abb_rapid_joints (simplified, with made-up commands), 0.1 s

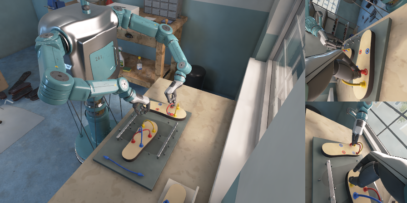R joints 100 43 -121 121 38 -41 64, 442 -110 107, 0 0 -100, 77 64 0, 10, tips 15 29 124, 16 64 126, 6 44 74. L joints 79 28 -95 69 125 -48 -108, 544 71 67, 34 -23 -91, 48 87 -4, 0, tips 12 -41 125, 17 -50 125, 6 -44 65. Torso joints 295. Base. Camera 806 -745 817, -33 68 -65, 89 46 3
T_ROB_R: MoveAbsJ [99.9,43.4,-120.6,121.5,38.2,-41.2,64.4], v10, fine, tool0;
T_ROB_R: g_MoveTo 9.5;
T_ROB_R: Set_thumb [15.2,29.4,124.2];
T_ROB_R: Set_index [15.6,64.1,125.7];
T_ROB_R: Set_middle [6.0,43.7,74.0];
T_ROB_L: MoveAbsJ [79.2,28.5,-95.5,69.2,125.4,-47.6,-108.4], v10, fine, tool0;
T_ROB_L: g_MoveTo 0.0;
T_ROB_L: Set_thumb [12.2,-41.2,124.5];
T_ROB_L: Set_index [16.8,-50.0,125.1];
T_ROB_L: Set_middle [6.2,-44.2,64.7];
Set_torso [295.2];
Set_base [0.0,0.0,0.0];

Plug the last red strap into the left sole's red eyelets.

T_ROB_R: MoveAbsJ [100.0,43.3,-120.5,121.4,38.3,-41.3,64.4], v10, fine, tool0;
T_ROB_R: g_MoveTo 9.8;
T_ROB_R: Set_thumb [15.1,29.2,124.2];
T_ROB_R: Set_index [15.6,64.5,125.9];
T_ROB_R: Set_middle [6.0,43.6,74.0];
T_ROB_L: MoveAbsJ [78.2,28.2,-95.4,68.1,125.2,-47.8,-109.3], v80, fine, tool0;
T_ROB_L: Set_thumb [16.2,-54.3,120.5];
T_ROB_L: Set_index [18.8,-38.5,120.6];
T_ROB_L: Set_middle [6.2,-44.3,65.6];
